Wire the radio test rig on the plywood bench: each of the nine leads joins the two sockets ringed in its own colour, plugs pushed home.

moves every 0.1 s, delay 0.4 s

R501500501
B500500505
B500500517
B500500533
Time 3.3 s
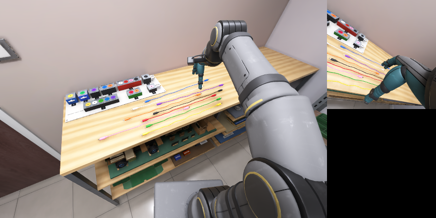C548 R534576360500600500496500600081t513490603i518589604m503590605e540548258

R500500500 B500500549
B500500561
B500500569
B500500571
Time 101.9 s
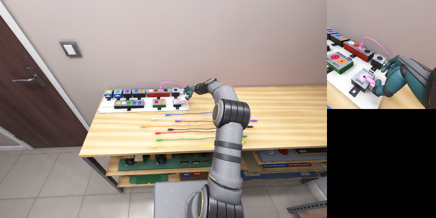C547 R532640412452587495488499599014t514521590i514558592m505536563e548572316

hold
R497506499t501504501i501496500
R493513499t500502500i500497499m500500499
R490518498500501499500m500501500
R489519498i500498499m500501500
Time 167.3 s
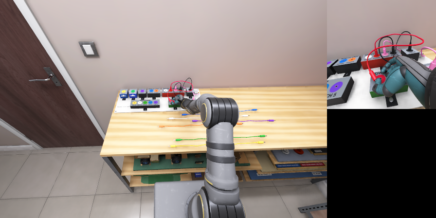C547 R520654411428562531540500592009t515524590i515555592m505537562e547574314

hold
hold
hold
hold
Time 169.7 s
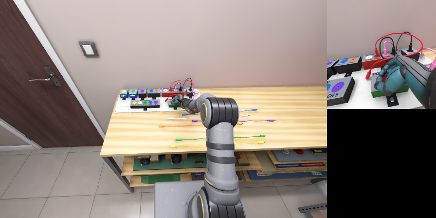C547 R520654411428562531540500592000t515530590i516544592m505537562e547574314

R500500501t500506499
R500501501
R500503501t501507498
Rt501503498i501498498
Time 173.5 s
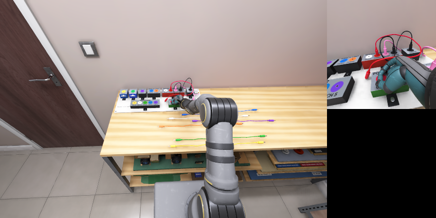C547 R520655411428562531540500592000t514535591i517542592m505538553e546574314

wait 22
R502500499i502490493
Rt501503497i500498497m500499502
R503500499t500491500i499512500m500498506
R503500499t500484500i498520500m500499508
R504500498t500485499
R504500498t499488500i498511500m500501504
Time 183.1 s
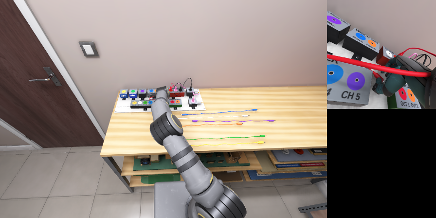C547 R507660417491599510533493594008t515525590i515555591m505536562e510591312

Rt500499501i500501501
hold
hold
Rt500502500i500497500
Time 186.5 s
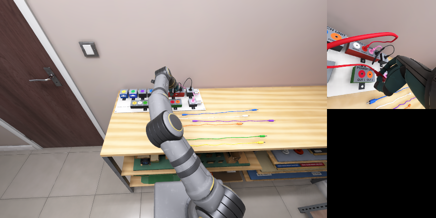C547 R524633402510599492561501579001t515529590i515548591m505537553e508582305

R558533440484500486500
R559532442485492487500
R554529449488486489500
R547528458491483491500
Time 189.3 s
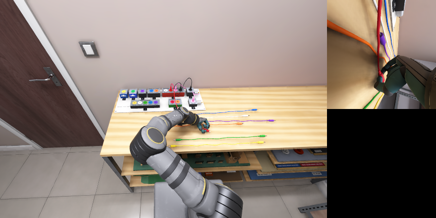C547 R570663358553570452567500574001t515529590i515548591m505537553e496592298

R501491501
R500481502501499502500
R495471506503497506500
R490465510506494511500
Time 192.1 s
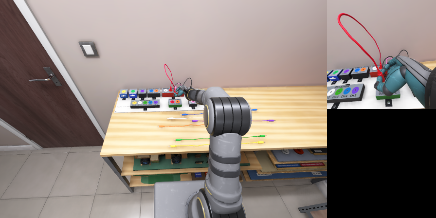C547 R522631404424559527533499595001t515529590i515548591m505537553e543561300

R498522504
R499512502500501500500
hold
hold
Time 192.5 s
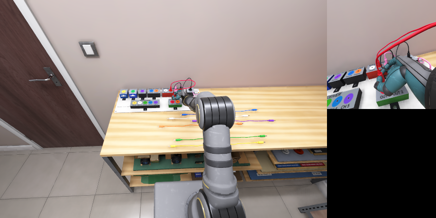C547 R520643410422552535541499591001t515529590i515548591m505537553e541569309

hold
hold
hold
hold
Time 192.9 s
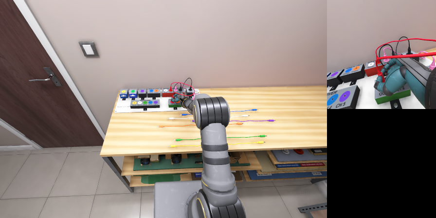C547 R520647411422552536542499591001t515529590i515548591m505537553e540573312

hold
hold
hold
hold
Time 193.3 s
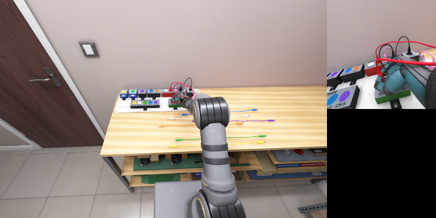C547 R520648411422552536542499591001t515529590i515548591m505537553e540573312

hold
R500500500
R500502500502500503500
R499505501503500507500
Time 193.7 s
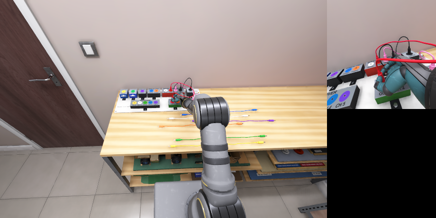C547 R520648411422552536542499591001t515529590i515548591m505537553e540573312

R500507501504500508500
R500507501504500507500t502506498
R500508500
R500507500
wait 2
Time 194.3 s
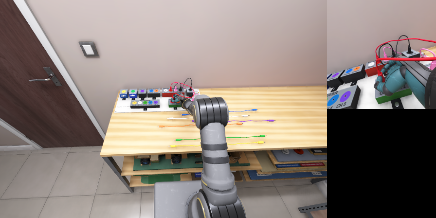C547 R519649411420547537542499591001t515529590i515548591m505537553e541574314

hold
R500502500t500509496i502491494
Rt501516491i503485489m500500501
R500505500t502522486i505480484
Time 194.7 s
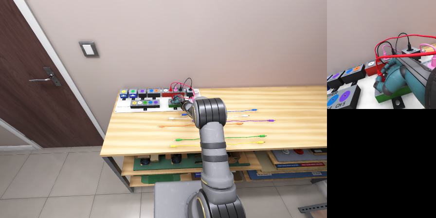C547 R519651411418543538542498591001t516529590i515548591m505537553e541577316

R501508500m500501500
R501511500i504479483
R501513499i505479483
R501511499m500500499
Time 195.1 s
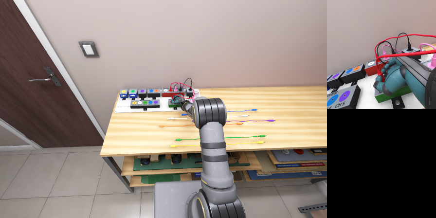C547 R519651411418543538542498591000t516530590i516548591m505537554e541577316

R501509499
hold
hold
hold
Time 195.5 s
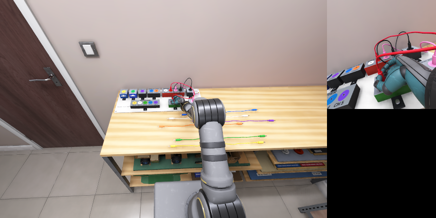C547 R519652411418543538542498591000t517531589i516548591m505538553e541578317

hold
R501505499t501519488i505479484
R502502499t500510495i502489493
R503497498t500499500i500499500
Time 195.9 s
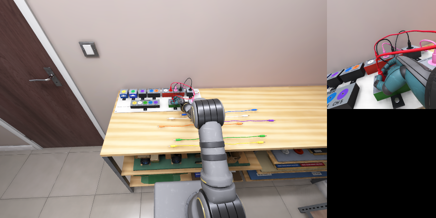C547 R519653412418543539542498591000t517531589i516548591m505538553e541579317

R507490496i500501500
R512482492t500499500i499501500
R516477481t500499499i500501499
R517475467t500497500i500503500
R515476451499498498500t499491502i499509500m500499504
R512476440498495494500t497486501i498514500m500500505
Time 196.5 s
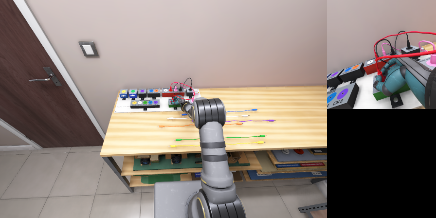C547 R521651410418543538542499591002t517529590i515550592m505538553e541576315

R507477445497488487500t497488502m500500505
R502478457495482481500t498492501m500500505
R499482471494478476500t499497500m500499504
R498488480494477473500m500499504
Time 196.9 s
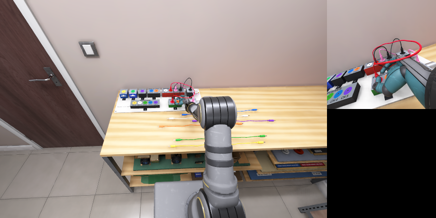C547 R525645400419544538541498591010t516524590i515556591m505537554e543569310

R499502484494477472500
R499518486494478473500
R498533488495481477500
R496542491496485482500
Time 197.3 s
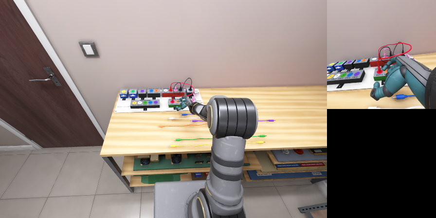C547 R526639386425564519521496598024t514514591i514565591m505537561e545558296

R493541494497490489500
R492535496
R494523498
R497512499500499499500
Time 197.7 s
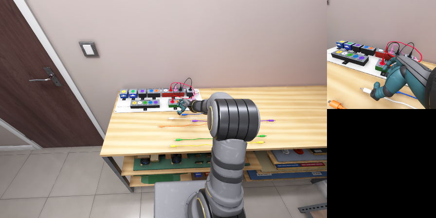C547 R526647381442582501499498600024t514514591i514565591m505536562e543559297

hold
hold
hold
hold
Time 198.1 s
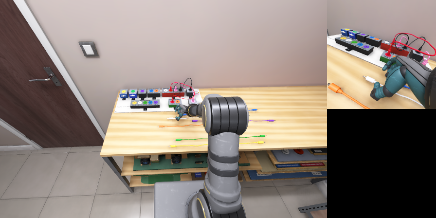C547 R524655380446584497495500600024t514514591i514565591m505536562e542562301

hold
hold
hold
hold
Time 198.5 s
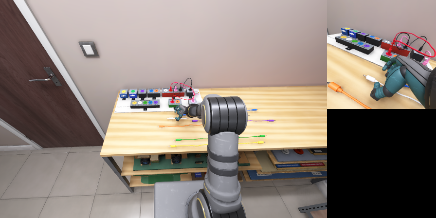C547 R524656380447585497494500600024t514514591i514565591m505536562e542562301

R496506500500500499500t500505500i500495500
R492512500500500498500
R489517500i500495500
R489518500500500497500i500495500
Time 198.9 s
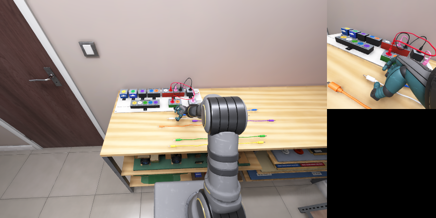C547 R524656380447585497494500600024t514514591i514565591m505536562e542562301

R490516499i500495500
R492513499500500498500t501502500i501495500
R495509499t501503500i501495500
R497506500t501504500i501495500
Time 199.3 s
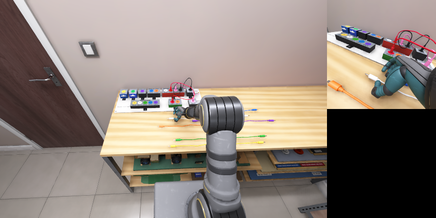C547 R522659380448585497494500600017t514519591i514560591m505536562e542563303

R498504500t500504500i500495500
R498503500i500495500
Rt500503499i500495500
Rt500503499i500495500
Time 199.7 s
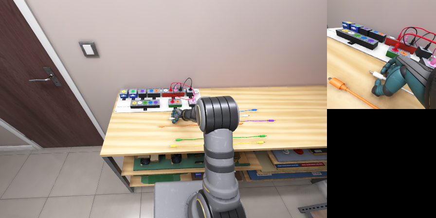C547 R519663380450586497494500600011t514521591i515554591m505536562e540565305

Rt500504500i501495500
Rt500499500i500499499
Rt500502499i500497498m500500499
Rt500505497i501495496m500500497
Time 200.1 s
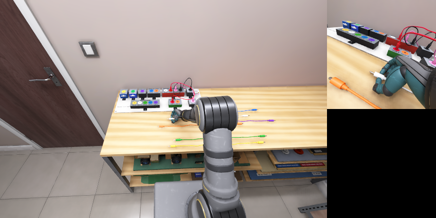C547 R519664380450586497494500600004t515525590i515548592m505536562e540565305

Rt500507497i501494496
Rm500500497
Rt501505499i501495499m500500497
Rt501503500i501497500
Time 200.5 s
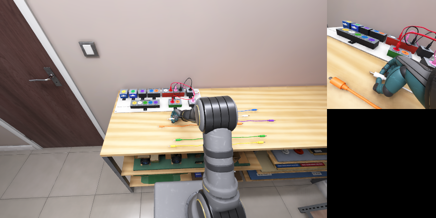C547 R518664380450586497494500600003t515526590i516547591m505536562e540565305

R501498501m500500497
R500490501
R500480502501499499500
R499468506503497496500
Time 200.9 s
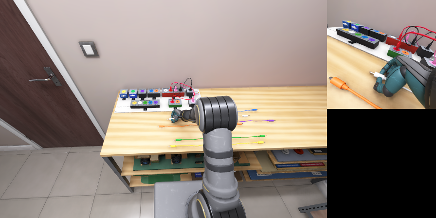C547 R518664380450586497494500600002t515527590i516546591m505537558e540565305

R499459511505493492500
R497452520509487486500
R496449527513482481500
R496448532516479477500
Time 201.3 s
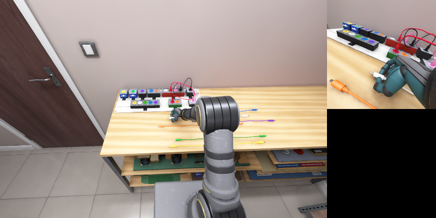C547 R518661380450587497494500600002t515527591i516546592m505537555e540564304

R495449534518477475500
R494452535519477475500
R494457536519477475500t501504498i500496497m500501499
R492463537520478475500t501505498i500495497
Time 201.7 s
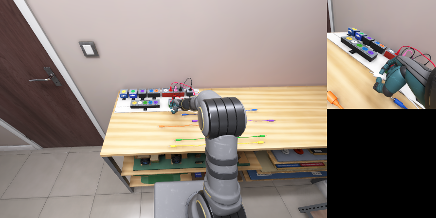C547 R518647386464593500480492598002t515527591i516546592m505537555e539560299

R492471538521479475500t501506497m500501498
R490479539522479475500i501494497
R489487540523480476500t500507497
R488494541524482476500i501493496m500500499
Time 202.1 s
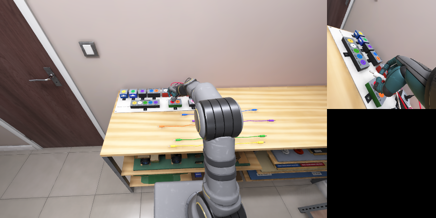C547 R517633397488598514453482587002t515527590i516546592m505537555e537560298

R488498542525484476500t500508497i501492496e496518520
R487501542526487475500
R487502541527492474500
R489503539526499473500
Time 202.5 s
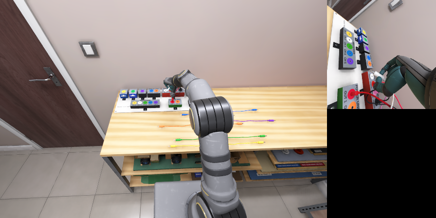C547 R514626410508593536430479569002t515527590i516546592m505538553e535563302

R492505537524507473500
R497511531519514476500
R498518526515518480500
R500528519510516486500
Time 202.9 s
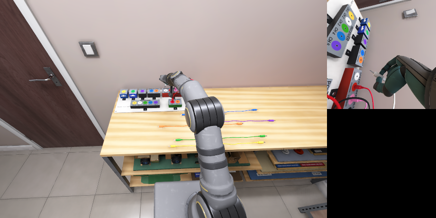C547 R510626424524575562417483553002t515527590i516545592m505538553e534569308

R500535514507511492500
R501536510504506496500
R501533508t500506498i501494497
R501522505t500504499i501496498
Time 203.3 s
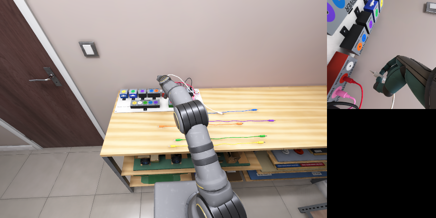C547 R510629434548553570421492561002t515527590i516545592m505538553e527578313

Rm500500501
hold
Rm500500502
hold
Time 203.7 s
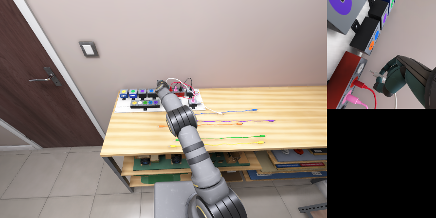C547 R510640437556547568425493566002t515527591i516546592m505538553e522588317

hold
R501503500501500497500
R501505499502500494500
R501508499502500493500
R501508499502500494500
